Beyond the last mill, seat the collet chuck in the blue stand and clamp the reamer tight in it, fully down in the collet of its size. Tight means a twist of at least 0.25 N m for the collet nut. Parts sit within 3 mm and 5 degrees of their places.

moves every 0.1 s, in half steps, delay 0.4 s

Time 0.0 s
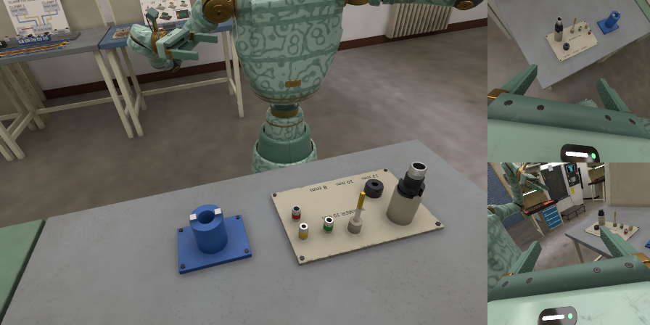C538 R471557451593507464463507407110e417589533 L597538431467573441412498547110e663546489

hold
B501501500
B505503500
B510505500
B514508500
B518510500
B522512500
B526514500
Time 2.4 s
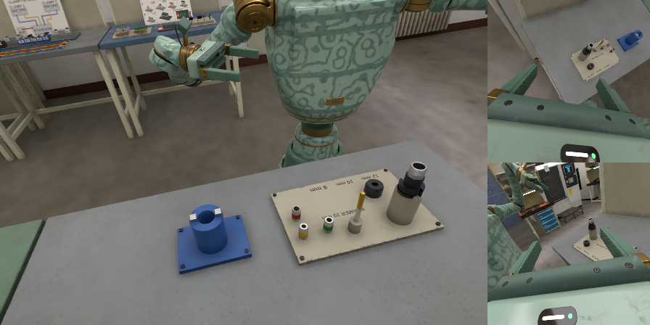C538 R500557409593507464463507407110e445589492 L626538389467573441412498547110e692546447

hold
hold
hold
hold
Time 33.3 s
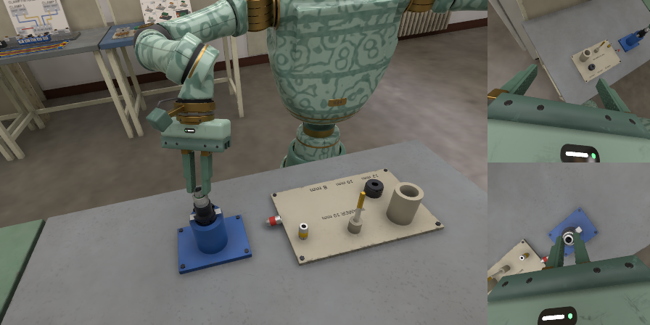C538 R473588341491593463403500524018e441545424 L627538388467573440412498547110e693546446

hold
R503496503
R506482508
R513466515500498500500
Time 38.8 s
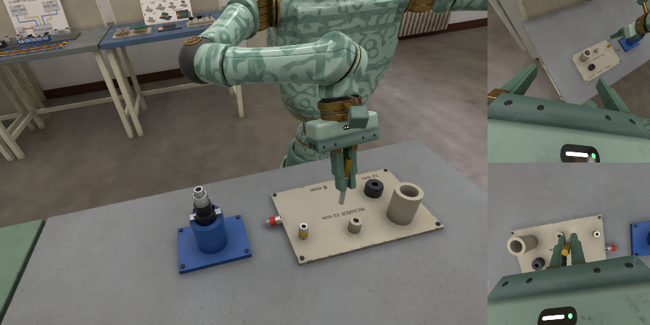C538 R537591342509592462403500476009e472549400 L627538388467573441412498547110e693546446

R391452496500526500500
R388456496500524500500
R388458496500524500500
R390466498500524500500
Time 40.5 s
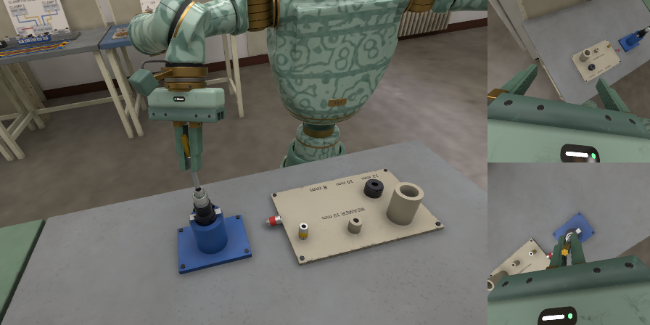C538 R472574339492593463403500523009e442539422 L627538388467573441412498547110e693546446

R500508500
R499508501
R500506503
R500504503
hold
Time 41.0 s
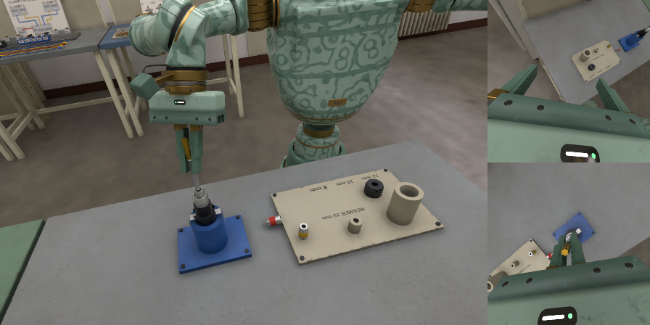C538 R472575339492593463403500523009e442539422 L627538388467573441412498547110e693546446

hold
hold
R500512500
R500524500
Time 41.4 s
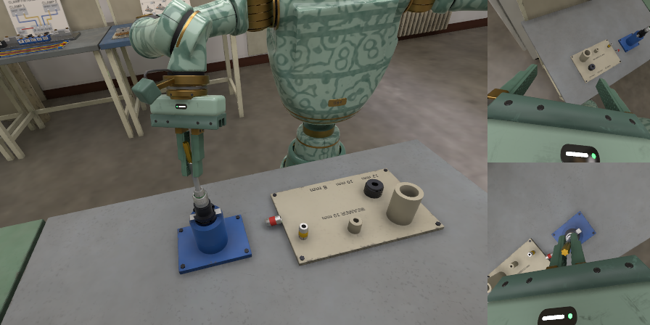C538 R472577339492593463403500523009e442540422 L627538388467573441412498547110e693546446

R500530500
R499528501
R500522503
R501514501
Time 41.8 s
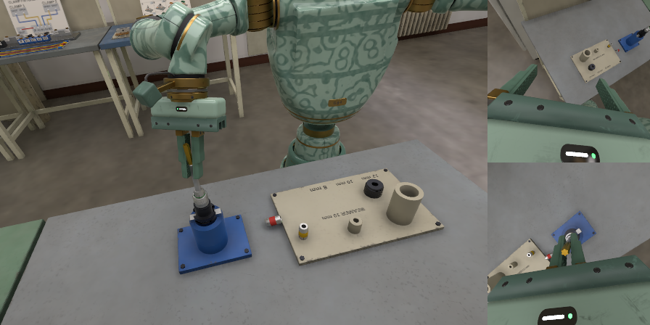C538 R472579339492593463403500523009e442540422 L627538388467573441412498547110e693546446

R500506500
hold
R500502500500500500500
hold
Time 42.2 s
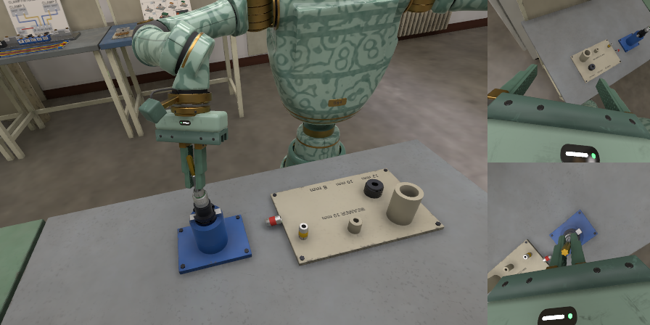C538 R472584339492593463403501523009e442543423 L627538388467573441412498547110e693546446

R500504500500500500524
hold
hold
hold
R500492503
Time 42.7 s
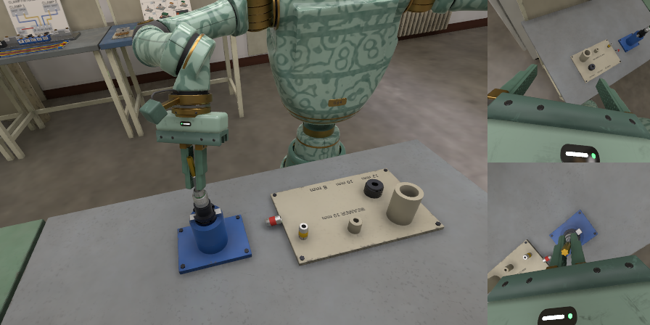C538 R472585339492593463403500523011e442543423 L627538388467573441412498547110e693546446

R503472511
R506448522500498500500
R515424534503488500500
R521410539504478498500
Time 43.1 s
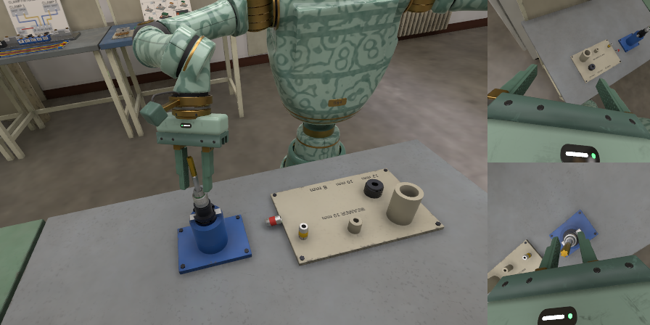C538 R472585339492593463403500523033e442543423 L627538388467573441412498547110e693546446

R530410542507470498500
R539420543508464500500
R551434542508462500500
R559444542508462500500
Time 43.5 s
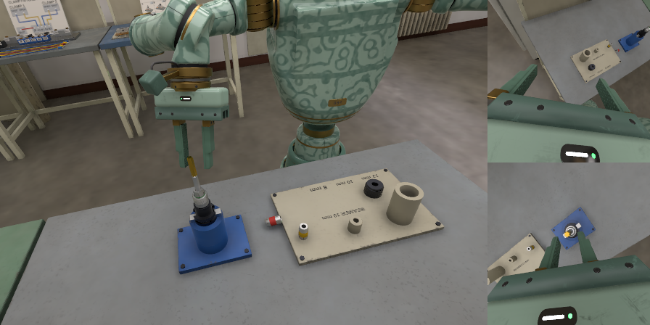C538 R474573344493593463402500518033e441540425 L627538388467573441412498547110e693546446

R571458542508462500500
R580474540510460501500
R586492534509460503500
R587506530509462503527
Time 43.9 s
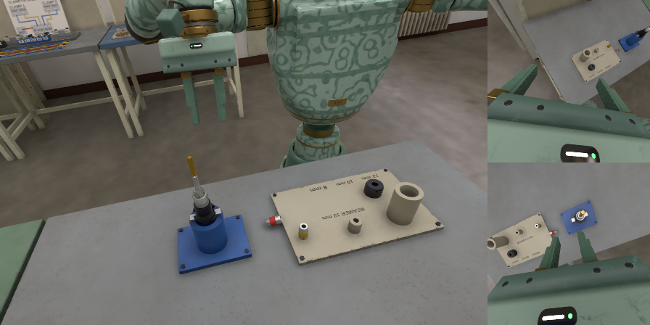C538 R483558353502595468400500493033e440533425 L627538388467573441412498547110e693546446

R586518526509464503500
R584528524509462503500
R580536520506462503500
R577540518506464503500
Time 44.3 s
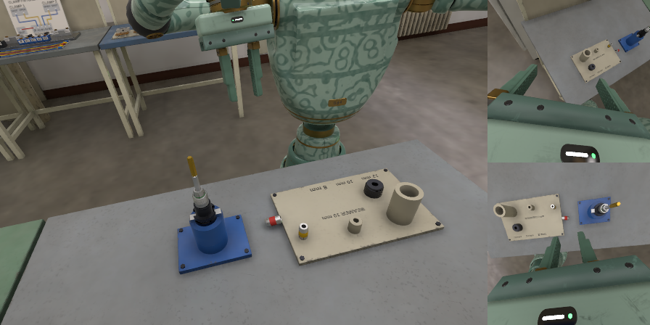C538 R499554361508596475406499466033e444529421 L627538388467573441412498547110e693546446

R577544515507464504500
R575546513506462505500
R574552512504462504500
R571554512504462504500
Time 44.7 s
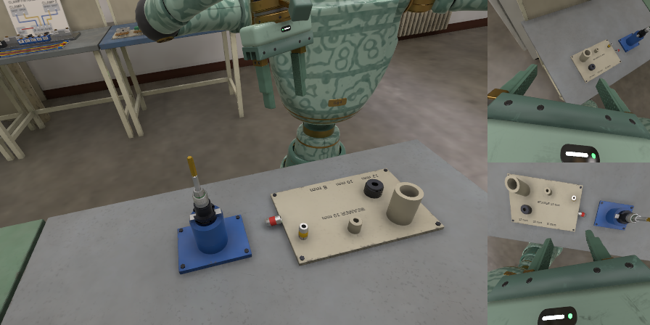C538 R516560365511598483419499442060e451529414 L627538388467573441412498547110e693546445

R567556511504464504500
R565558509503464506500
R564560508503462506500
R562560507502462507500
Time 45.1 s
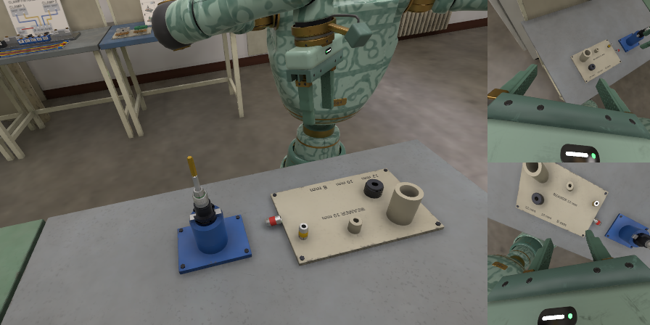C538 R532571368511599490437499422060e461532406 L627538388467573441412498547110e693546445

R561562505502462507500
R560564504502464507500
R555568503502464507500
R552570503500464508500
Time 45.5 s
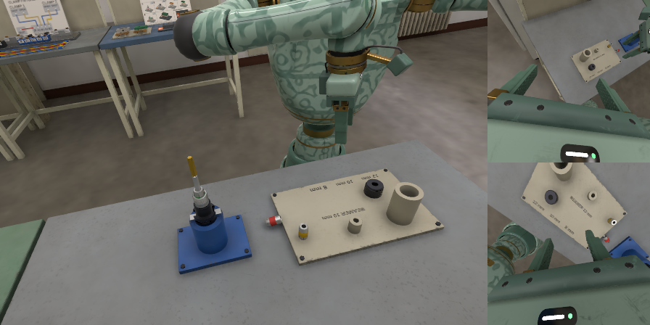C538 R546583370508600496461499408060e472536399 L627538388467573441412498547110e693546445

R552578503499468507500
R550584500499474504500
R533576500499484501500
R514558500
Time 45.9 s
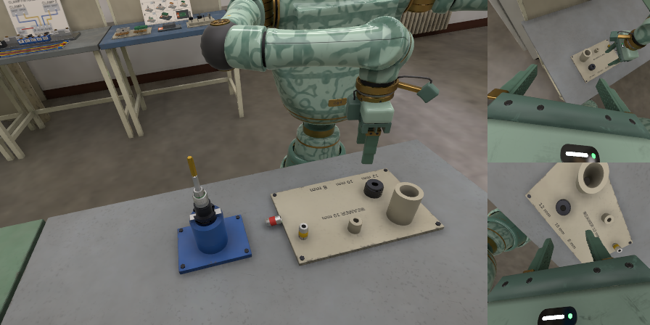C538 R558597370503600499487500401060e486541395 L627538388467573441412498547110e693546445

R503532500
hold
hold
R500498500500500500500
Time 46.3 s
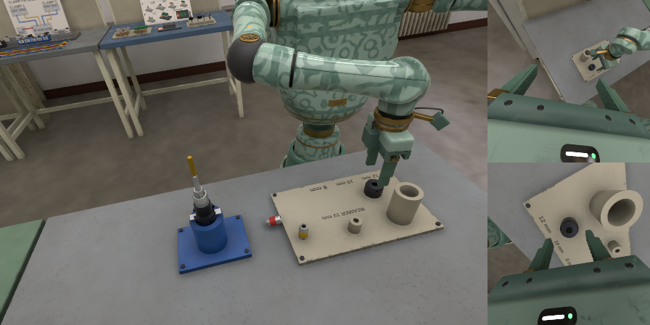C538 R567613370499600500503500400060e498549393 L627538388467573441412498547110e693546445

hold
hold
R500514500e500516503
R501530499
R501532499500498500500
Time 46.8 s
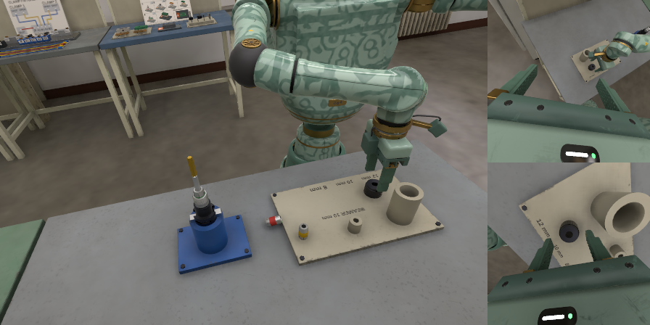C538 R567616370499600499503499400060e499551394 L627538388467573441412498547110e693546446

R500520500
R499510501
hold
hold
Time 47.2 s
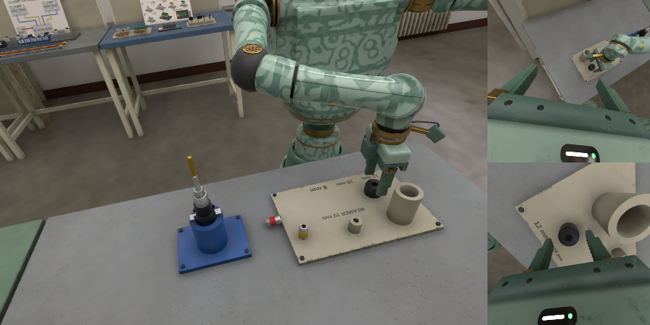C538 R567620370500600499503499400060e499554394 L627538388467573441412498547110e693546446

R500500500500500500460
R500500500500500500460
R499500501500500500460
R499498501500500500490
R499498501500500500490
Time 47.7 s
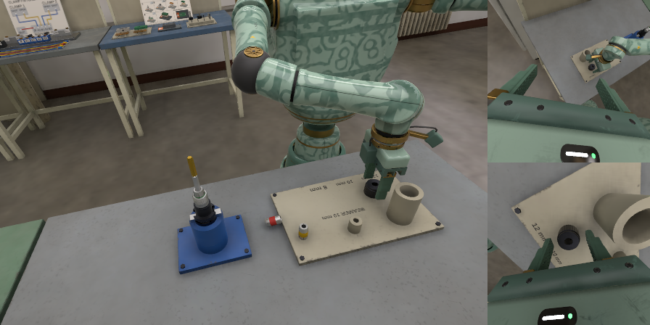C538 R567622370500600499504499400060e499555394 L627538388467573441412498547110e693546446

R500498500500500500490
hold
hold
hold
hold
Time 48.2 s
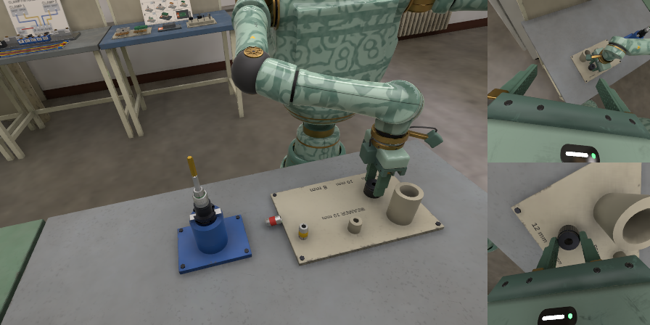C538 R567622370500600500504500400040e499555394 L627538388467573441412498547110e693546446

hold
hold
R500498503
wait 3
R493470499
R484442496500498500500
R463420490500494500500
R440414482500488500500
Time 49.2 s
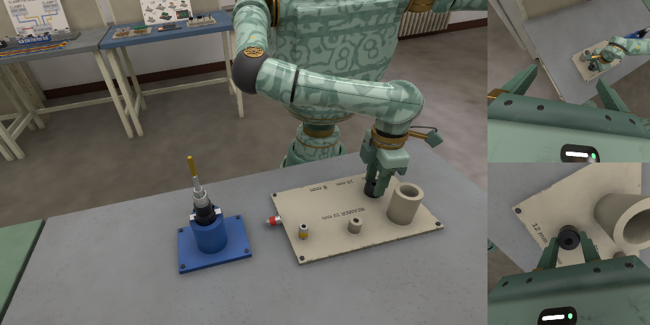C538 R567622370500600500504500400040e499555394 L627538388467573441412498547110e693546446

R424414478500484500500
R417418477500482500500
R416424476500482500500
R414426474500482500500
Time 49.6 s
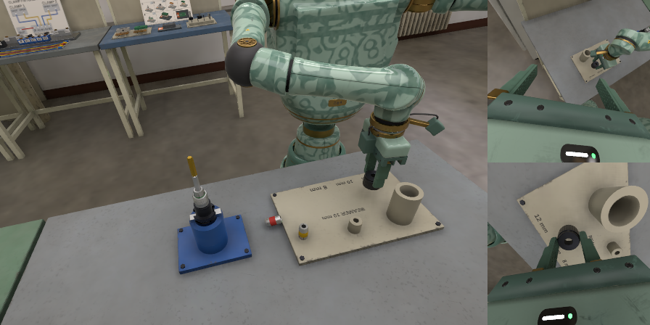C538 R563612369499600499506499400040e495549394 L627538388467573441412498547110e693546446

R410428473500482500500
R409432474500484500500
R409434474500484500500
R409434472501482501500
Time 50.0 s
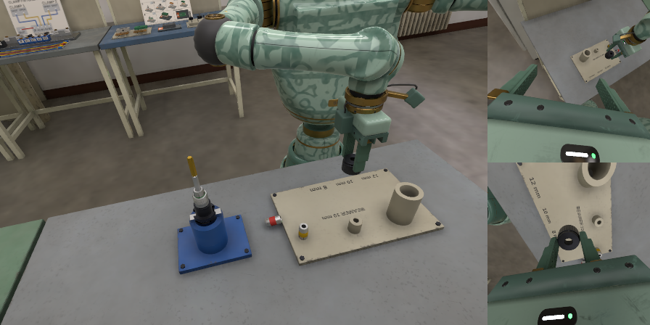C538 R547596364500600499518499402040e481537396 L627538388467573441412498547110e693546446

R406436472501482501500
R406440472500482500500
R403442472500482500500
R403444472499482501500
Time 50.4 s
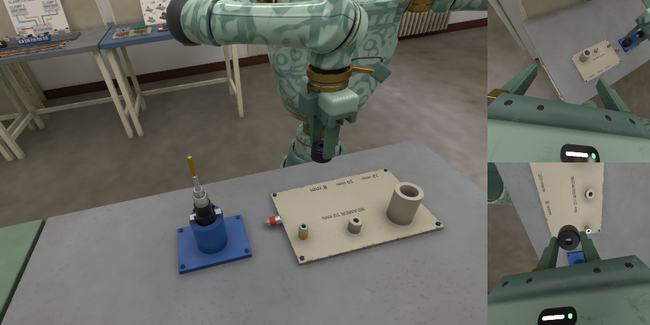C538 R528582358500600498530499405040e469528402 L627538388467573441412498547110e693546446

R403446469499482501500
R400448469499482501500
R397454469499484501500
R399462470499484501500
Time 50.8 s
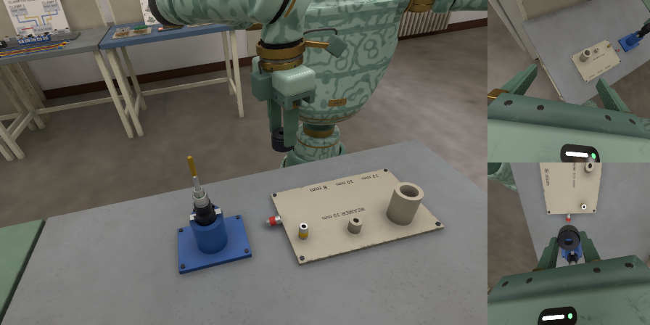C538 R509569352500600500542499409040e461521408 L627538388467573441412498547110e693546446

R407480473499488501500
R424502478499492501500
R453524486
R481536493
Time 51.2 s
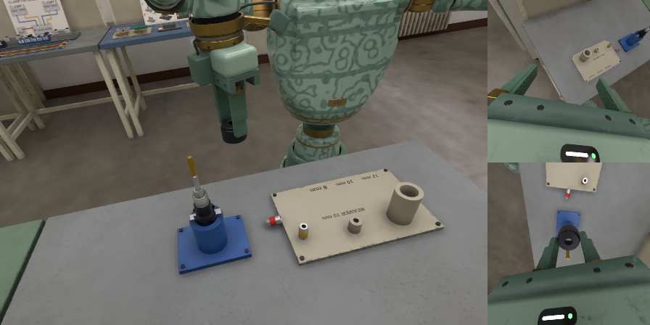C538 R488559346500600499553499415040e458515412 L627538388467573441412498547110e693546446

R497526500
hold
hold
hold
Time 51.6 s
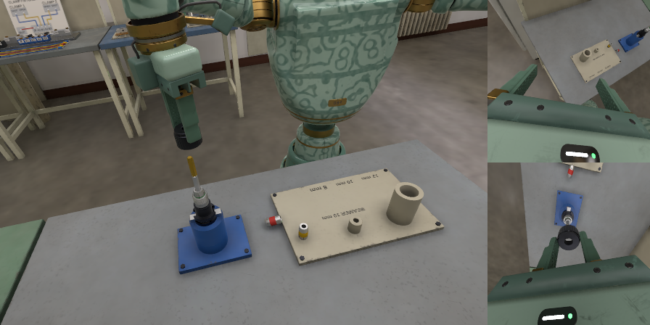C538 R473558341500600499559499419040e458515412 L627538388467573441412498547110e693546446

R500512500501500501500
R497524500502500504500
R497526500
R499524501
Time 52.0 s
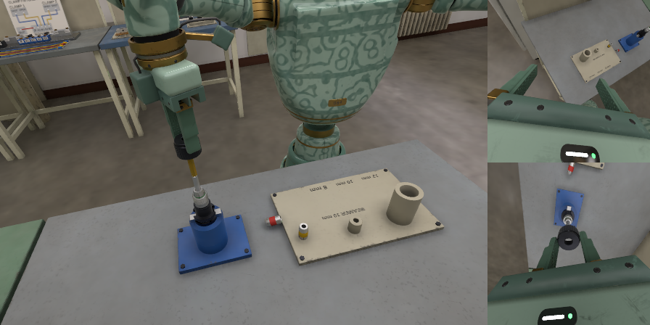C538 R472562341500600499559499419040e457517412 L627538388467573441412498547110e693546446

R500522503
R499520501
R499520501
R499522501
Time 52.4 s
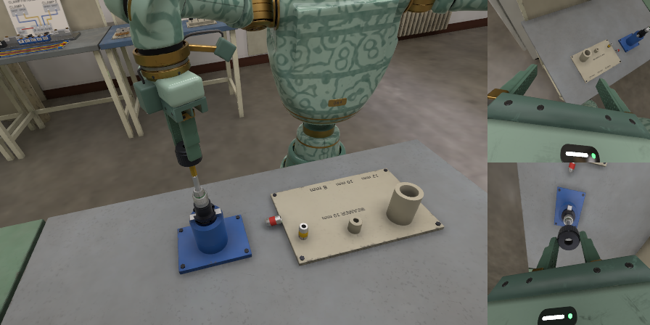C538 R472566341498600500559501419040e457519412 L627538388467573441412498547110e693546446

R501534501
R501546501
R500554500
R499552501
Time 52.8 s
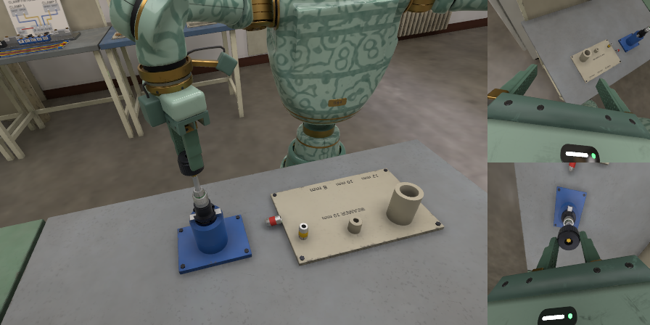C538 R472571341498600500559501419040e456521412 L627538388467573441412498547110e693546446

R499538501
R499522501
R500514503
R501512501
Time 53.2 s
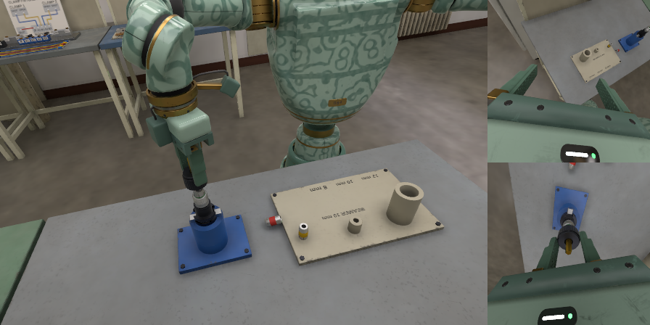C538 R472580341498600500559501419040e455526411 L627538388467573441412498547110e693546446

hold
hold
hold
R499504501500544500500
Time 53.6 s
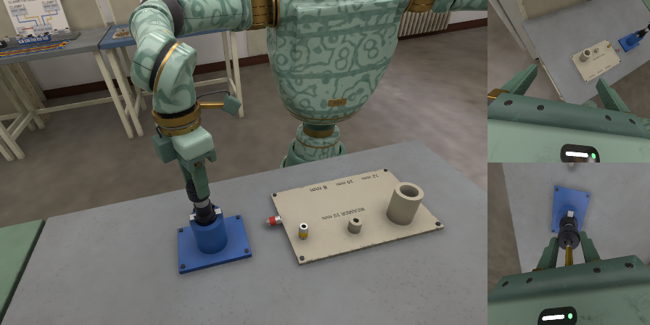C538 R472587341498600500559501419040e454529411 L627538388467573441412498547110e693546446

R499504501500588500500e497516500
R499504501500608500500
R499504501500610500500
R499504501500610500500
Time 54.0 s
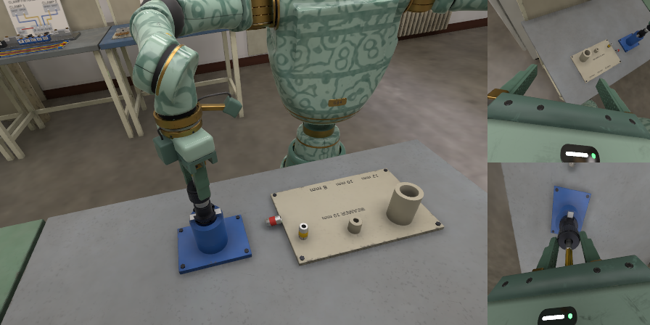C538 R472587341498600500559501419040e454529411 L627538388467573441412498547110e693546446

R499504501499610501500
R499504501499610501500
R499504501497610500500
R497504500497610500500
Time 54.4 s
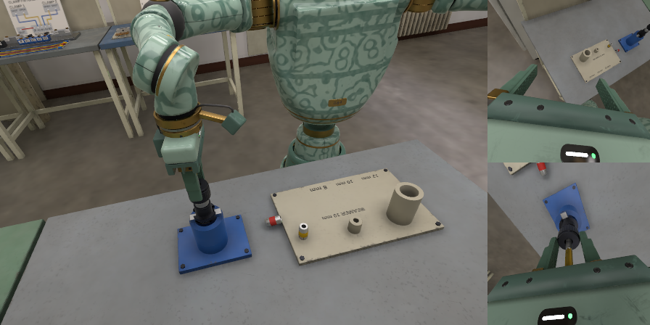C538 R472587341498600500494500400040e454532411 L627538388467573441412498547110e693546446

R497504500499610501500
R497504500500612500500
R497504500500612500500
R497504500499610501500
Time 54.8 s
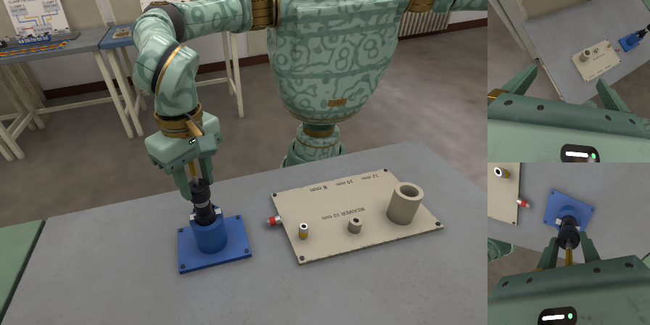C538 R472587341498600500425498434040e453533411 L627538388467573441412498547110e693546446

R497504500499610501500
R497504500499610501500
R497504500500610500500
R497504500500610500500
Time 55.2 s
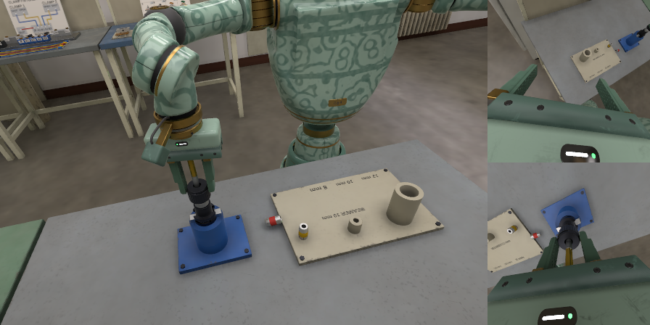C538 R472587341499600500400499507040e453535411 L627538388467573441412498547110e693546446

R496504502499610501500
R496504502499610501500
R496504502500610500500
R497506500500612500500
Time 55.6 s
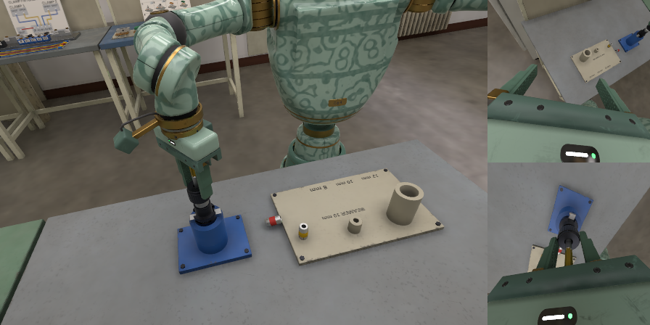C538 R472587341498600500435499576040e453537411 L627538388467573441412498547110e693546446

R499506501499610501500
R497506503499610501500
R496506502499610501500
R497506503500612500500
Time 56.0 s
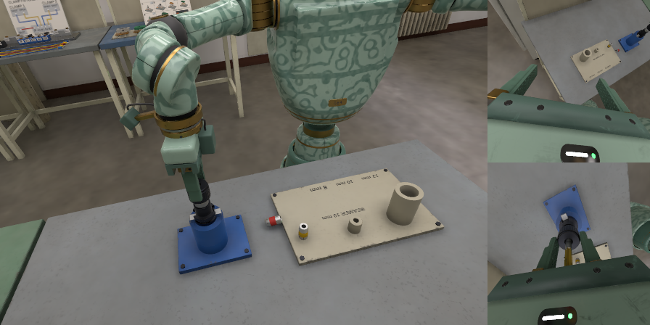C538 R472587341498600500508500600040e454540411 L627538388467573441412498547110e693546446

R497506503500604500500e504524498
R497506503500566500500
R497504503501528501500
R497504503501506501500
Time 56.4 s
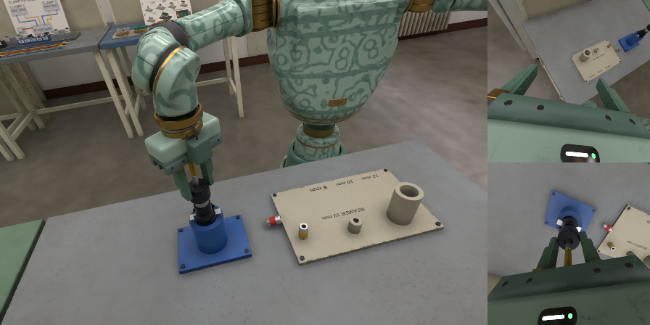C538 R472587341498600500576502565040e454542411 L627538388467573441412498547110e693546445

hold
R497506503501500501511
hold
hold
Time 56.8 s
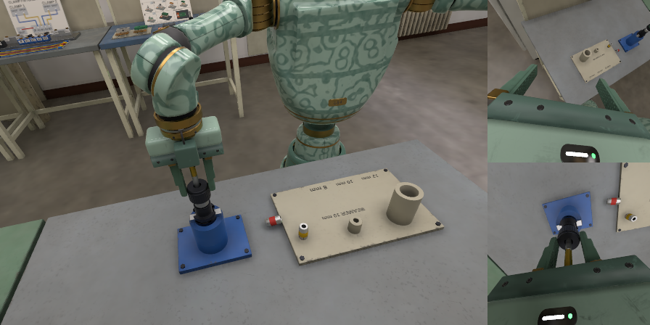C538 R472587341499600499598502521040e455545410 L627538388467573441412498547110e693546446

hold
R500498503500492500500
R501498501500456500500
R500498500500416500500
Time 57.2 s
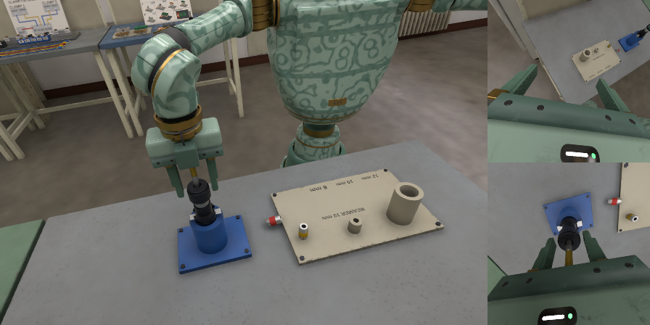C538 R472588341498600500598502520051e455545410 L627538388467573441412498547110e693546446

R500498500500394500500
R499498501501388499500
R500498500501388499500
R500498500500388500500
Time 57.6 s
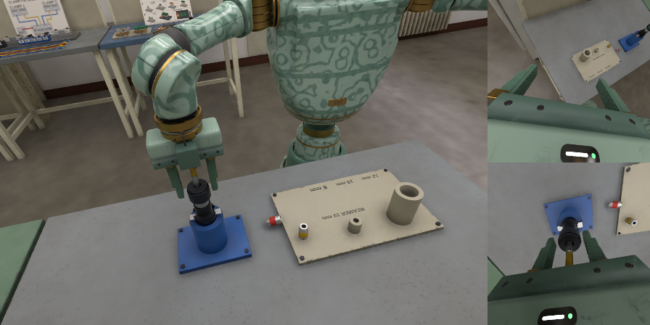C538 R472588341498600500595502533051e454545410 L627538388467573441412498547110e693546446

R500498500500390500500
R501498501500390500500
R501498501500390500500
R499498501501388501500
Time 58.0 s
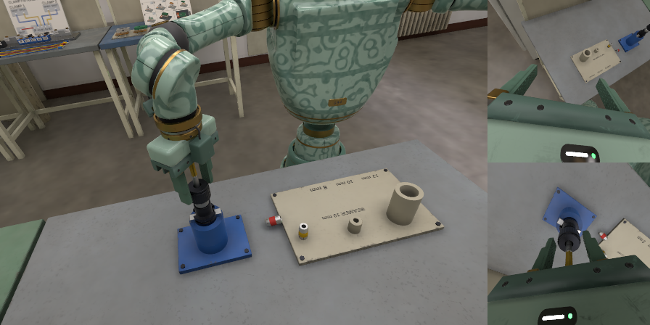C538 R472588341498600500544501590051e454542411 L627538388467573441412498547110e693546446

R499498501503390500500
R500498500501390499500
R500498500500390500500
R501498501500390500500
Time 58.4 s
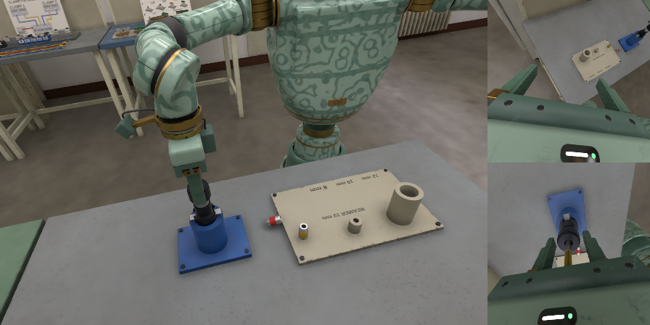C538 R472588341498600499475500597051e453539411 L627538388467573441412498547110e693546446

R501498501500390500500
R500498500501390499500
R500498500501388501500
R500498500501388501500
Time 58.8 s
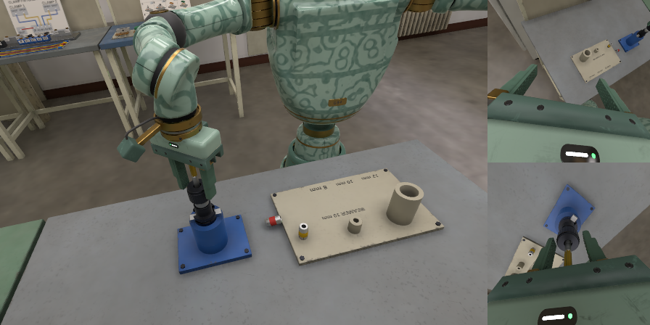C538 R472588341498600500408498540051e453536411 L627538388467573441412498547110e693546446

R501498501500388500500
R500498500501388499500
R499500501501390499500
R500498500500390500500
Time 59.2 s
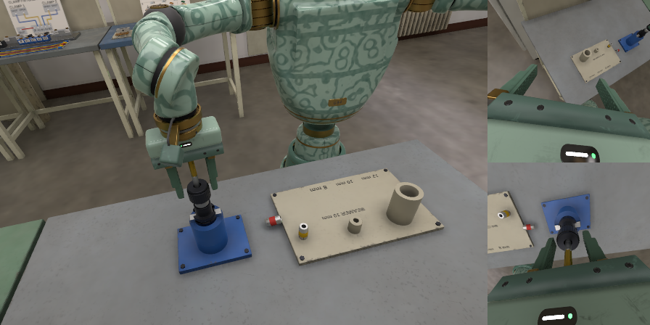C538 R472588341498600500408498462051e454534411 L627538388467573441412498547110e693546446

R501498501501388501500
R499498501501388501500
R500498500501390499500
R500498500501398499500
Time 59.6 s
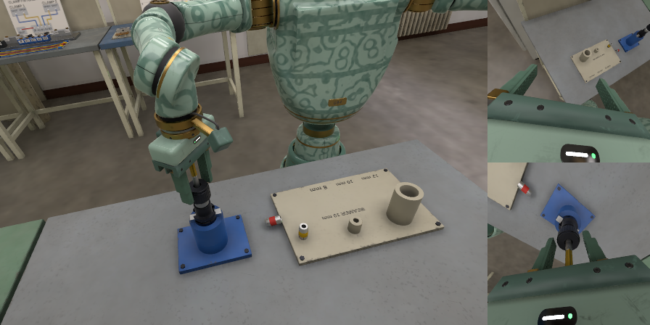C538 R472588341498600500464499407051e454532411 L627538388467573441412498547110e693546446

R500500503501434501500
hold
R500498500500496500500
R500498500500500500460
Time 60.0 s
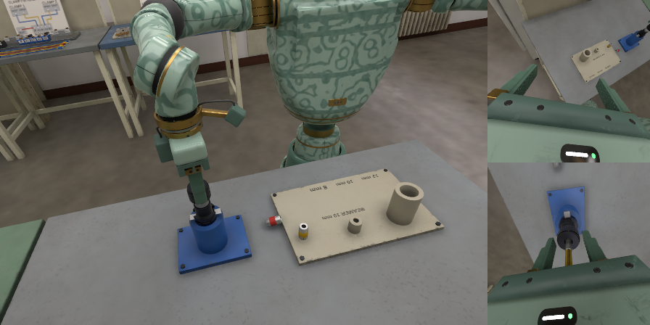C538 R472588341498600500542500409051e454530411 L627538388467573441412498547110e693546446

R500498500500500500460
R499500501500500500460
hold
hold
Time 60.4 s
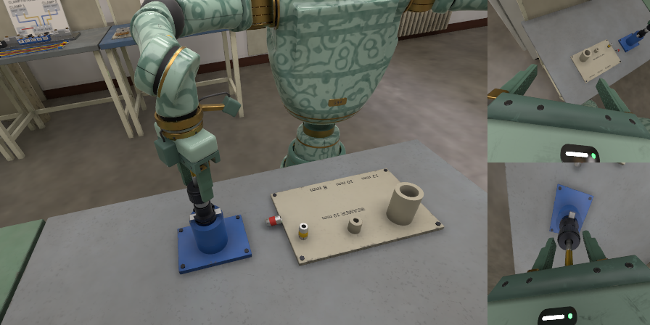C538 R472588341498600500567501426051e454530411 L627538388467573441412498547110e693546446

R501498501
R501498501500500500461
hold
R501498501500508500500
